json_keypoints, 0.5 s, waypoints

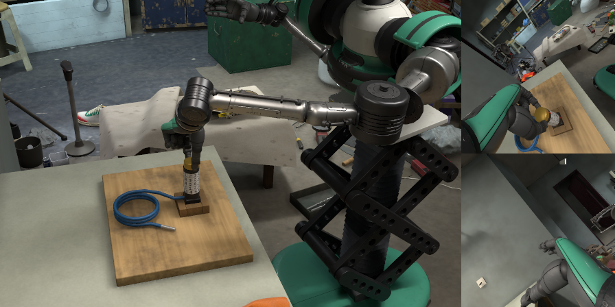R 268 -433 1093, 77 63 -1, 59 -72 36, 96, tips 15 -12 123, 21 106 124, 4 106 125, -13 107 122, -28 104 102. L 582 103 952, -1 0 -100, 3 100 0, 16, tips 15 -25 124, 15 -66 125, 6 -45 63, -10 -43 56, -22 -42 51. Base. Camera 920 1068 1583, -35 -78 -52, -91 41 0
{"right": {"points": [174.8, -508.6, 1094.0, 233.1, -390.7, 1072.8, 302.0, -474.4, 1114.0], "thumb": [14.9, -12.0, 123.1], "index": [21.1, 105.6, 124.2], "middle": [3.9, 106.3, 125.3], "ring": [-12.6, 106.7, 121.6], "little": [-28.1, 104.4, 102.2]}, "left": {"points": [582.7, 102.9, 1071.7, 582.2, 121.1, 951.8, 581.2, 85.5, 951.6], "thumb": [15.0, -25.1, 124.2], "index": [14.9, -66.5, 125.3], "middle": [6.4, -44.9, 62.8], "ring": [-10.5, -43.3, 55.6], "little": [-22.1, -41.9, 50.6]}, "base": [0.0, 0.0, 0.000]}

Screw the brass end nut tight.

{"right": {"points": [172.9, -509.4, 1093.0, 231.2, -391.5, 1071.7, 300.1, -475.1, 1113.1]}, "left": {"points": [581.4, 102.2, 1075.7, 584.1, 111.0, 955.6, 577.6, 92.1, 955.8], "thumb": [16.0, -42.2, 119.2], "index": [17.6, -48.3, 119.5], "middle": [6.4, -44.7, 62.5], "ring": [-10.7, -43.7, 55.5], "little": [-21.7, -41.9, 50.6]}, "base": [0.0, -0.6, 0.000]}
